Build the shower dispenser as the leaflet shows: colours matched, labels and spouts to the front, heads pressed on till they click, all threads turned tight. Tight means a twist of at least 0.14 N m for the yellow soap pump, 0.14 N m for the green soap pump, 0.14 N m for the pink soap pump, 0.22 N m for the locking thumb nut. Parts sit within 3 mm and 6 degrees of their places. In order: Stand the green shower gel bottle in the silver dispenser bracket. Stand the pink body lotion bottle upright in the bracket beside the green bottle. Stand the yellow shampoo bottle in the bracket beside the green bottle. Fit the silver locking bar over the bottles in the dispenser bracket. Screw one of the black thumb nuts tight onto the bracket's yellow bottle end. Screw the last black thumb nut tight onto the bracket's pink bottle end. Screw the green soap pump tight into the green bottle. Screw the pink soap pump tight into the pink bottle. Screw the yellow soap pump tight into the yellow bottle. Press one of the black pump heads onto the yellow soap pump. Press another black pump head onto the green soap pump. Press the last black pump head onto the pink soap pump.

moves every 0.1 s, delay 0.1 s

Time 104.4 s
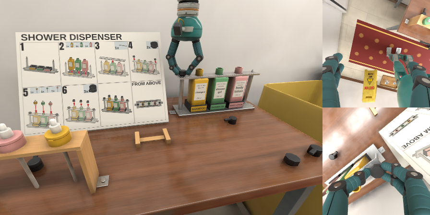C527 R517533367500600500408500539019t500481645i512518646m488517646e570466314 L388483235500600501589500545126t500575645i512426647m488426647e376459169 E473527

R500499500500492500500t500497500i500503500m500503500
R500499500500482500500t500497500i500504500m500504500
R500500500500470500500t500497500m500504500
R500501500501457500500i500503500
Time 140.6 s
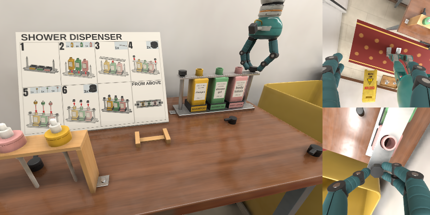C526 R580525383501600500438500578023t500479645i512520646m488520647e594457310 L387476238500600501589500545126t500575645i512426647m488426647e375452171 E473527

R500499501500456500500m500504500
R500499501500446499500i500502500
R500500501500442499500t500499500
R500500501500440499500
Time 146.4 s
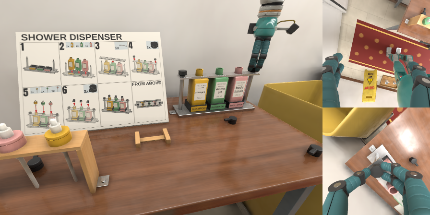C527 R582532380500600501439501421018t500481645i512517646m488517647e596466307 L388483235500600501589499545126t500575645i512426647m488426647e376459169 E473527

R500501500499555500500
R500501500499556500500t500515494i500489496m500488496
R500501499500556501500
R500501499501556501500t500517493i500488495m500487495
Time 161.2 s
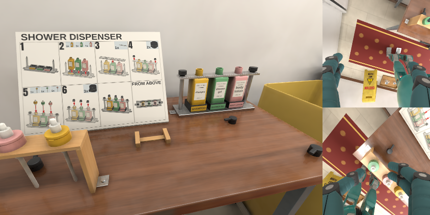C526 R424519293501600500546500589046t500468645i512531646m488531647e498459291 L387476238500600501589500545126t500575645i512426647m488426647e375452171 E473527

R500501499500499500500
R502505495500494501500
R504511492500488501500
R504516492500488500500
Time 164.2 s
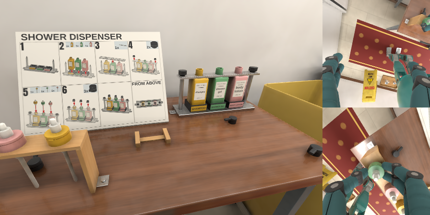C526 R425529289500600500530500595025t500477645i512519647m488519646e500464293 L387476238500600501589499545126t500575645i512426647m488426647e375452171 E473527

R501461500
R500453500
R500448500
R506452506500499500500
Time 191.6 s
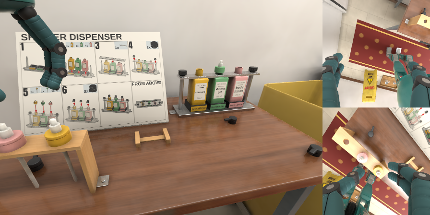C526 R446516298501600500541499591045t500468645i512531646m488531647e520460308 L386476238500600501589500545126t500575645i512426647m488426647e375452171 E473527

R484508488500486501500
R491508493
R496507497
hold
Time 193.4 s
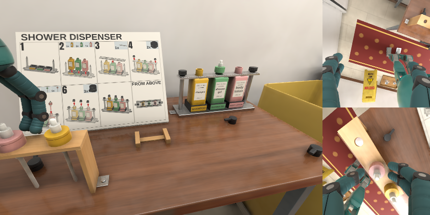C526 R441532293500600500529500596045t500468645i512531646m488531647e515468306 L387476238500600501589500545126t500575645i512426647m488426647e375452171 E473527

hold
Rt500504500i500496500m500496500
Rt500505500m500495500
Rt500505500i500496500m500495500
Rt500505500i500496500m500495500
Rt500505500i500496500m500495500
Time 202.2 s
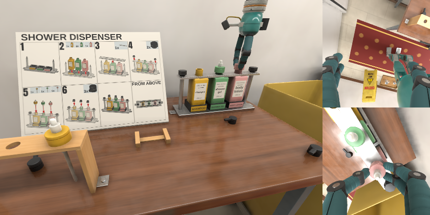C526 R565523380500600500549500587024t500480645i512521646m488520646e594462311 L387476238500600501589499545126t500575645i512426647m488426647e375452171 E473527

R499501500500556501500e500496501
R499501501499557501500
R499500501499557501500
R499501501500556500500
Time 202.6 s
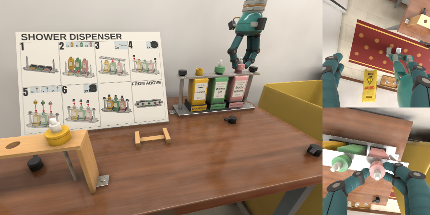C526 R564523380500600500598500521024t500480645i512521646m488520646e593461311 L386476238500600501589500545126t500575645i512426647m488426647e375452171 E473527

R500501501500556500500
R500501501500556500500
R500501501500557501500
R500501501500557501500
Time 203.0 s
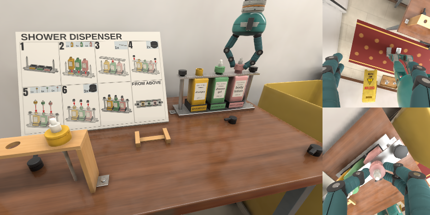C526 R564523381500600500581500441024t500480645i512521646m488520646e593461311 L386476238500600501589500545126t500575645i512426647m488426647e375451171 E473527

R501501500499557501500
R501501500499556500500
R501501501499557500500
R501501501500557500500
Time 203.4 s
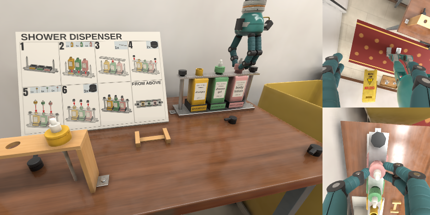C526 R565523381500600500509500400024t500480645i512521646m488520646e592461312 L386476238500600501589500545126t500575645i512426647m488426647e375451171 E473527

R501501500500556500500
R501501500500556501500
R501501500499557501500e499496500
R501501500499557501500
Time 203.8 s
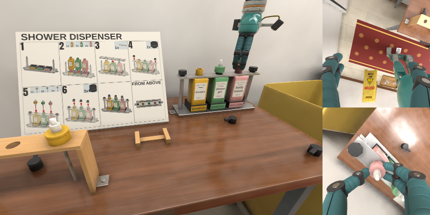C526 R565523381500600500432500427024t500480645i512521646m488520646e592460311 L387476238500600501589500545126t500575645i512426647m488426647e375451171 E473527

R500501500500557500500
R500501499500556500500
R500501499499556501500
R500501499499557501500
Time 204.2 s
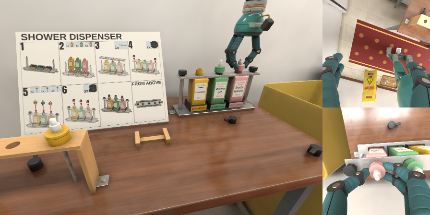C526 R565523381500600500400500503024t500480645i512521646m488520646e593460311 L387476238500600501589500545126t500575645i512426647m488426647e375452171 E473527

R500501499499555500500
R500501499500548500500
R500501499500539500500
R500501499500523501500
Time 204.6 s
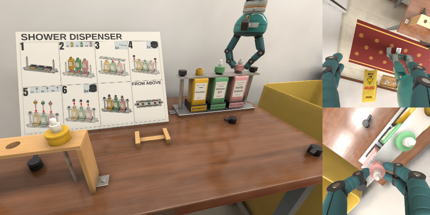C526 R566523381500600500426500568024t500480645i512521646m488520646e593459311 L387476238500600501589499545126t500575645i512426647m488426647e375452171 E473527

hold
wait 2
Rt500507498i500494498m500494499
R499501501500498500500t500501500i500499500m500499500
R499500500500496500500t500498500i500501500m500501500
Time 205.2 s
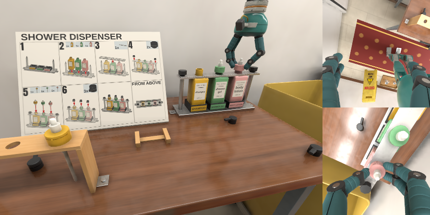C526 R565523380500600500431500573025t500479645i512522646m488521647e593459311 L387476238500600501589499545126t500575645i512426647m488426647e375452171 E473527

R499500500500492499500t500497500i500503500m500503500
R500500500500483499500t500497500i500504500m500504500
R500500500500472500500t500497500
R500499500500460500500i500501500
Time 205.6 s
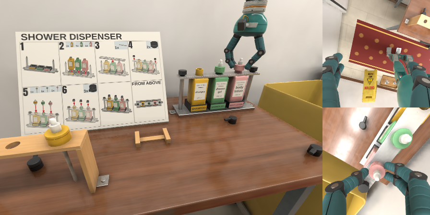C526 R565523380500600500419501558031t500476645i512525646m488524647e593459311 L386476238500600501589500545126t500575645i512426647m488426647e375451171 E473527

R500499500501451500500t500498500m500502500
R500500500500447500500
R500500500500446500500t500499500i500501500
R499500501500447500500t500499500
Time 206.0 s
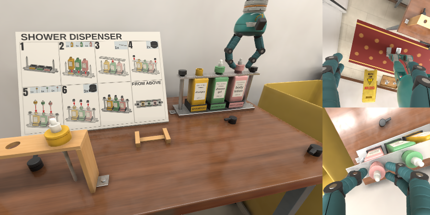C526 R565523380500600500402500479035t500473645i512526646m488526647e593460311 L387476238500600501589500545126t500575645i512426647m488426647e375451171 E473527

R500500501501447499500
R500501501501447499500
R500500500501446500500
R499500500500446500500
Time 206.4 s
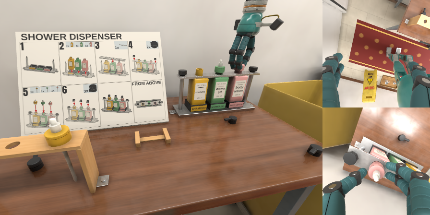C526 R565523381500600500446500416036t500473645i512526646m488526647e593461311 L387476238500600501589500545126t500575645i512426647m488426647e375451171 E473527

R500500500500446499500e498498500
R499501500500446499500
R499499500501446500500
R500501500500446500500
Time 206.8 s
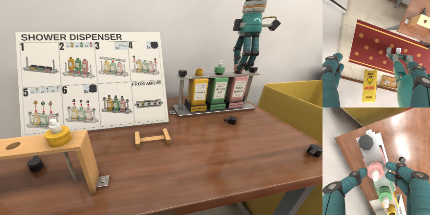C527 R567530377500600500514500401036t500473645i512526646m488526647e595468307 L388483235500600501589499545126t500575645i512426647m488426647e376459169 E473527

R500500500500447500500
R499500500500446500500
R500500500501447500500
R500500500501454500500
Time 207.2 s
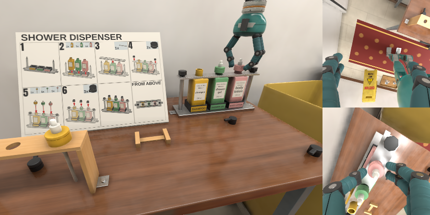C527 R567530377500600500581500441036t500473645i512526646m488526647e595469307 L388483235500600501589499545126t500575645i512426647m488426647e376459169 E473527

R500500499500464499500
R500500499500479499500
R500500500
hold
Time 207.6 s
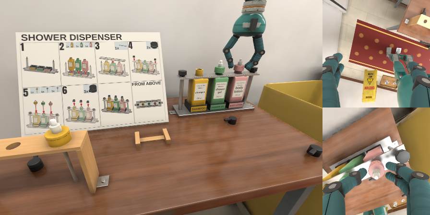C527 R567530377500600500598500481036t500473645i512526646m488526647e595469307 L388483235500600501589500545126t500575645i512426647m488426647e376459169 E473527

hold
Rt500504500i500497500m500495500
Rt500505500i500496500
Rt500505500m500495500
Rt500505500i500496500m500495500
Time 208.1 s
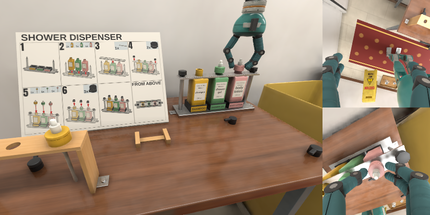C527 R567530377500600500598500481030t500476645i512524646m488522647e595469307 L388483235500600501589500545126t500575645i512426647m488426647e376459169 E473527

Rt500501500i500496500m500495500
Ri500501500m500494500
Rt500505498i500498499m500497498
Rt500511496i500495498m500495497
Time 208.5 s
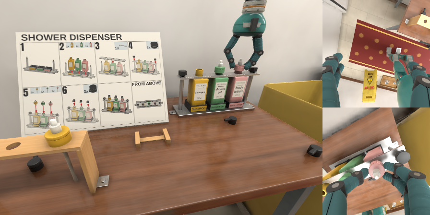C527 R567530377500600500598500481027t500476646i512523646m488519647e595469307 L388483235500600501589500545126t500575645i512426647m488426647e376459169 E473527

R500500500500502500500t500512496i500494498m500495497
R500500500500512500500t500508498i500495499
R500500500500526501500t500509497i500494498m500493498
R500500501500540501500
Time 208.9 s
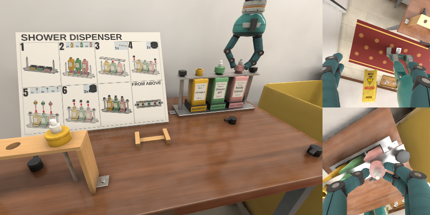C527 R567530377500600500595500469025t500479645i512522646m488520646e595469307 L388483235500600501589500545126t500575645i512426647m488426647e376459169 E473527

R500500501500550500500i500493498
R501500500499553500500
R501500500499554500500t500510497m500492498
R501500500500555500500t500511496i500492498e500496500
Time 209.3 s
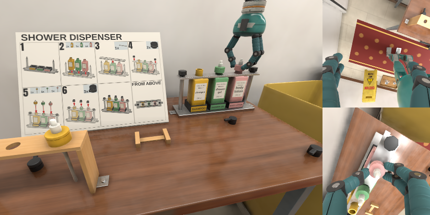C527 R567530377500600500550500413025t500479645i512522646m488519646e595469307 L388483235500600501589500545126t500575645i512426647m488426647e376459169 E473527

R501500500500555500500t500512496m500492498
R501500499500555501500t500513496i500491498m500491498
R501500499500554501500i500492498
R502500499499555500500
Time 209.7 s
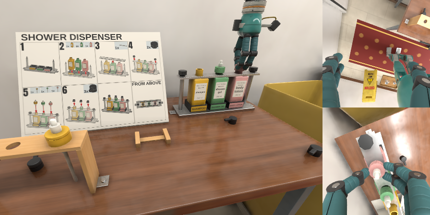C527 R567530377500600500470500405024t500479645i512521646m488519646e595467307 L388483235500600501589500545126t500575645i512426647m488426647e376459169 E473527

R501501499499555500500
R501501498499554500500
R501500498500554501500
R501501498500555501500
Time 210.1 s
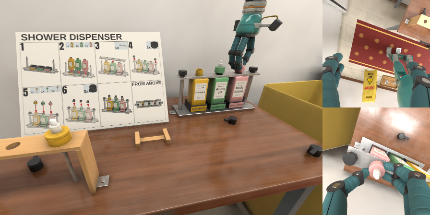C527 R568530377500600500410500456024t500479645i512521646m488519647e595467307 L388483235500600501589500545126t500575645i512426647m488426647e376459169 E473527

R500501498499555500500
R499501498499554500500
R499501498499553500500
R499500498499546501500
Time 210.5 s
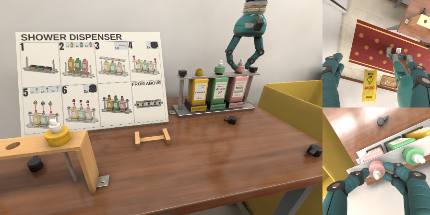C527 R568530377500600500406500535024t500479645i512522646m488519647e595467307 L388483235500600501589500545126t500575645i512426647m488426647e376459169 E473527

R498500498500537501500e501496500
R498501499500521500500
R498500499500507500500
R498500499
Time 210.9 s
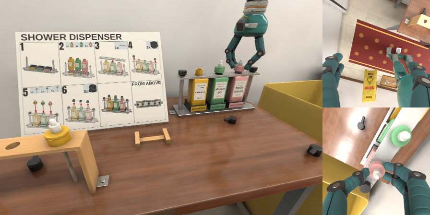C526 R566523380500600500431500572024t500479645i512522646m488519647e593459311 L387476238500600501589500545126t500575645i512426647m488426647e375452171 E473527

hold
Rt500509497i500493499m500493498
Rt500503499i500498499m500498499
Rt500499500i500501500m500501500
R498501499499496500500t500498500i500502500m500502500
R498501499499491500500t500497500i500503500m500503500
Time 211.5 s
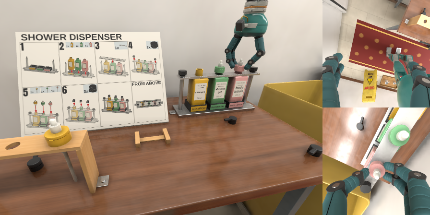C527 R568530377500600500431500573027t500478646i512523646m488521647e595466307 L388483235500600501589500545126t500575645i512426647m488426647e376459169 E473527

R499500499500482500500t500496500i500504500m500504500
R500500500501473500500t500496500i500503500m500506500
R501500501501461500500i500501500m500504500
R500500501500451500500
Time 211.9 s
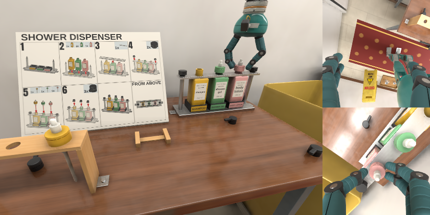C526 R565524380500600500408500538036t500473646i512526646m488526647e594459311 L387476238500600501589500545126t500575645i512426647m488426647e375452171 E473527

R500500500500447500500
R500500500500446499500
R500500501500446499500
R499500501500447500500
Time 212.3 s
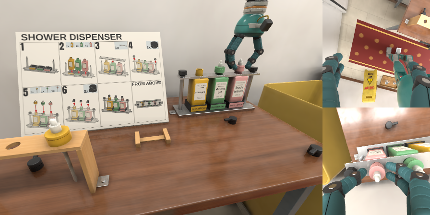C526 R565523380500600500405500470037t500473646i512526646m488527647e593460311 L387476238500600501589500545126t500575645i512426647m488426647e375452171 E473527

R500500500501446500500
R500500500501446500500
R500500501500446499500
R499500500500446499500
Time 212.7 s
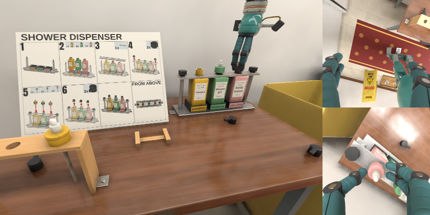C526 R565523380500600500456500410037t500473646i512526646m488527647e593461311 L387476238500600501589500545126t500575645i512426647m488426647e375452171 E473527

R499500500501446500500
R500500500501447500500
R500500500500446500500
R499500500500446500500
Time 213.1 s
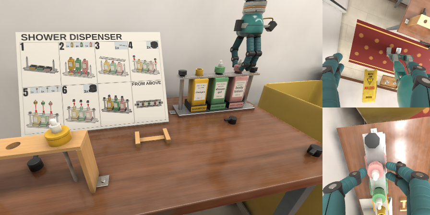C527 R568530377500600500533500406037t500473646i512526646m488527647e595469307 L388483235500600501589500545126t500575645i512426647m488426647e376459169 E473527

R499500500501446499500
R500500500501447499500e501497500
R500500499500454500500
R500500499500464500500
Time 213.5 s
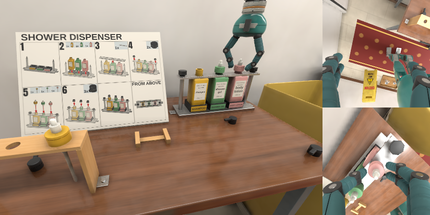C526 R565524380500600500591500458037t500473646i512526646m488527647e593461311 L387476238500600501589500545126t500575645i512426647m488426647e375452171 E473527

R500500500500479500500
hold
hold
hold
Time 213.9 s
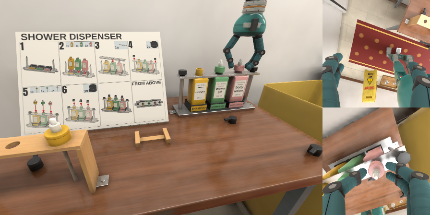C526 R565523380500600500599500483037t500473646i512526646m488527647e593461311 L386476238500600501589500545126t500575645i512426647m488426647e375451171 E473527

Rt500505500i500496500m500494499
hold
Rt500505500i500496500m500494500
Rt500505500i500496500m500495500
Rt500501500i500496500m500496500
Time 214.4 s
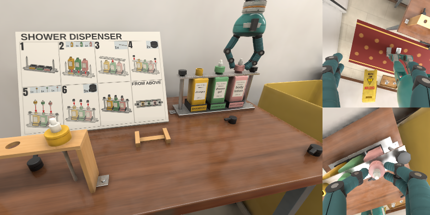C526 R565523380500600500599500483028t500477646i512523646m488521647e593461311 L387476238500600501589500545126t500575645i512426647m488426647e375451171 E473527

Ri500501500m500495500
Rt500505498i500498499m500498499
Rt500511496i500495498m500495498
Rt500514495i500491497m500493497
Rt500510497i500493498m500494498
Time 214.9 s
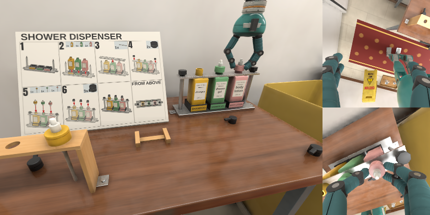C526 R565523380500600500599500483025t500479645i512522646m488520646e593461311 L387476238500600501589500545126t500575645i512426647m488426647e375451171 E473527

R500499500500507500500m500493498
R500499500500520500500
R500500500500535500500
R500500500500548500500t500510497i500492498
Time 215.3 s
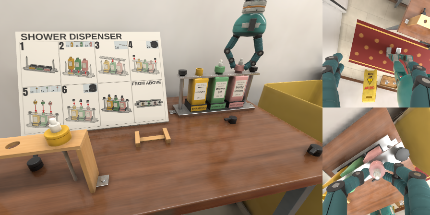C526 R565523380500600500590500456025t500479645i512522646m488519646e593461311 L387476238500600501589500545126t500575645i512426647m488426647e375451171 E473527

R501500500500555500500m500492498
R501500500500557501500t500511496
R501500500499558501500
R501500500499558500500t500513496i500491498m500491497
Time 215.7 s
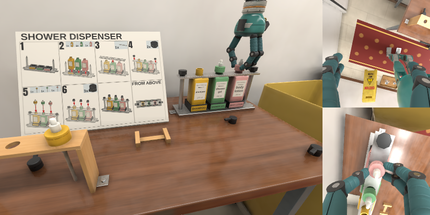C526 R565523381500600500527500404024t500479645i512521646m488519646e593461311 L387476238500600501589500545126t500575645i512426647m488426647e375451171 E473527

R501500499499558500500
R501500499500558500500t500514495
R502500499500557500500
R501500498499557501500
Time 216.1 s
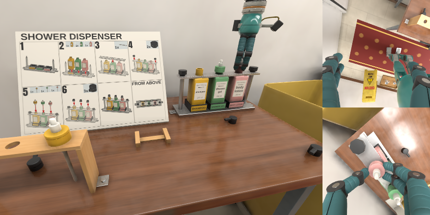C526 R565523381500600500445500417024t500479645i512521646m488519646e593461311 L387476238500600501589500545126t500575645i512426647m488426647e375451171 E473527

R501500498499554501500e500496499
R501500498499545500500
R501500498499531500500
R500500498500515500500
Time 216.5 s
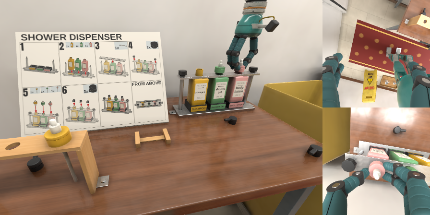C527 R568531377500600500405500469024t500479645i512521647m488519646e595467307 L388483235500600501589500545126t500575645i512426647m488426647e376459169 E473527

hold
hold
R500500498499509500500t500516494i500489496m500489496
R500500498499520500500t500521492i500485495m500485495
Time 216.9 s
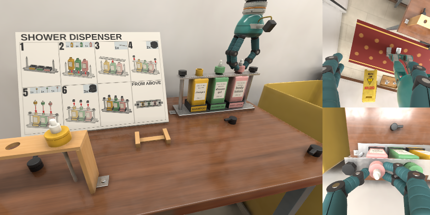C527 R568531377500600500402500482024t500479645i512521646m488519646e595467307 L388483235500600501589500545126t500575645i512426647m488426647e376459169 E473527

R500500498499530500500t500521491m500485494
R501500498500537501500t500522491i500484494m500484494
R500500498500538501500
R500500498499535500500t500521491
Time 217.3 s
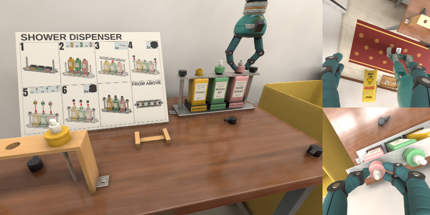C527 R568531377500600501404500528023t500480645i512521646m488519646e596467307 L388483235500600501589500545126t500575645i512426647m488426647e376459169 E473527

R500500498499528500500
R500500498500521500500
R500500498500515500500
R500500499500510500500
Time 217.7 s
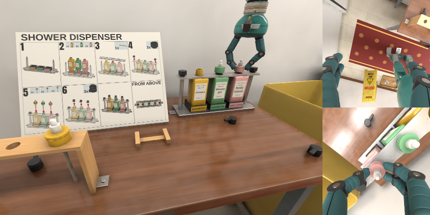C527 R568531376500600500418500557023t500480645i512521646m488520647e596467307 L388483235500600501589500545126t500575645i512426647m488426647e376459169 E473527

R500500500500506500500t500520492m500482493
hold
hold
R500499500500497500500t500515494i500489496m500485495
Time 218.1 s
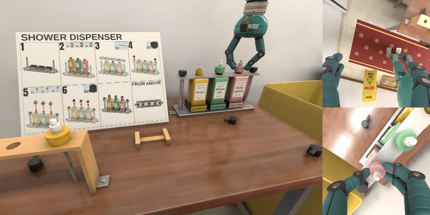C527 R568531376500600500421500561023t500480645i512521646m488520647e596467307 L388483235500600501589500545126t500575645i512426647m488426647e376459169 E473527

R500499500500495500500t500505499i500496499m500495499
Rt500499500i500501500m500501500
R500499499500499500500t500498500i500502500m500502500
Rt500497500i500503500m500503500
